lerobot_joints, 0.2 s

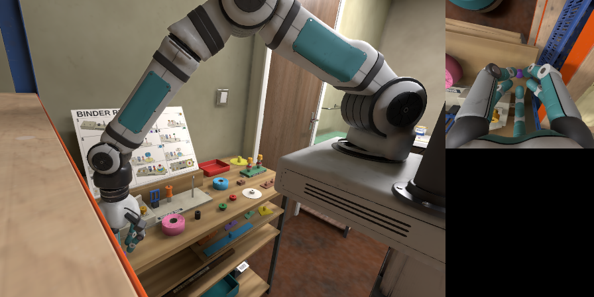R joints -50 56 89 0 35 4, 433 447 37, 0 0 -100, 70 72 0, 27, tips 0 -21 147, 21 -6 147, 13 17 147, -13 18 146, -21 -7 147. Torso joints 784. Base. Camera -32 563 458, 68 -66 -31, -68 -73 7
{"j1.pos": -50.1, "j2.pos": 55.7, "j3.pos": 88.9, "j4.pos": -0.1, "j5.pos": 35.3, "j6.pos": 4.3, "grip.pos": 17, "thumb_x.pos": 0.0, "thumb_y.pos": -21.3, "thumb_z.pos": 147.0, "index_x.pos": 20.7, "index_y.pos": -6.5, "index_z.pos": 146.7, "middle_x.pos": 12.5, "middle_y.pos": 17.3, "middle_z.pos": 146.5, "ring_x.pos": -13.1, "ring_y.pos": 18.0, "ring_z.pos": 146.5, "little_x.pos": -20.9, "little_y.pos": -6.7, "little_z.pos": 146.9, "t1.pos": 784.3, "forward.pos": 0.0, "left.pos": 0.0, "turn_left.pos": 0.0}

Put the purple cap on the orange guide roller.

{"j1.pos": -50.1, "j2.pos": 57.4, "j3.pos": 88.3, "j4.pos": -0.2, "j5.pos": 34.1, "j6.pos": 4.3, "grip.pos": 12, "thumb_x.pos": 0.0, "thumb_y.pos": -15.3, "thumb_z.pos": 147.0, "index_x.pos": 15.7, "index_y.pos": -5.5, "index_z.pos": 146.8, "middle_x.pos": 9.5, "middle_y.pos": 13.3, "middle_z.pos": 146.5, "ring_x.pos": -10.1, "ring_y.pos": 14.0, "ring_z.pos": 146.5, "little_x.pos": -15.9, "little_y.pos": -4.7, "little_z.pos": 146.9, "t1.pos": 784.3, "forward.pos": 0.0, "left.pos": 0.0, "turn_left.pos": 0.0}
